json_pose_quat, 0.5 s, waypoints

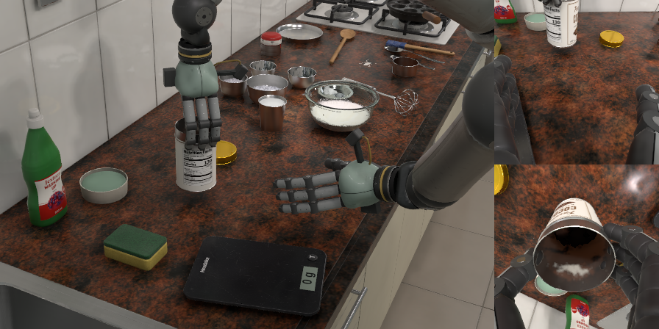R 586 -468 1059, 1 0 -100, 0 100 0, 71, tips 0 -47 145, 23 35 146, 0 42 146, -23 34 146. L 425 -297 1026, 52 -79 -32, -84 -54 -1, 126, tips 0 76 145, 23 -74 147, 0 -74 147, -23 -74 147. Camera 878 650 1657, -29 -82 -50, -95 32 2
{"right": {"position": [0.586, -0.468, 1.059], "rotation": [0.004, 0.001, 1.000, 0.001], "gripper": 0.071, "thumb": [0.000, -0.047, 0.145], "index": [0.023, 0.035, 0.146], "middle": [0.000, 0.042, 0.146], "ring": [-0.023, 0.034, 0.146]}, "left": {"position": [0.425, -0.297, 1.026], "rotation": [0.275, 0.711, -0.392, 0.515], "gripper": 0.126, "thumb": [0.000, 0.076, 0.145], "index": [0.023, -0.074, 0.147], "middle": [0.000, -0.074, 0.147], "ring": [-0.023, -0.074, 0.147]}}

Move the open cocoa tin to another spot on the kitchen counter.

{"right": {"position": [0.502, -0.407, 1.047], "rotation": [0.001, 0.001, 1.000, 0.002], "gripper": 0.056, "thumb": [0.000, -0.012, 0.138], "index": [0.023, 0.015, 0.142], "middle": [0.000, 0.017, 0.142], "ring": [-0.023, 0.016, 0.142]}, "left": {"position": [0.425, -0.296, 1.026]}}
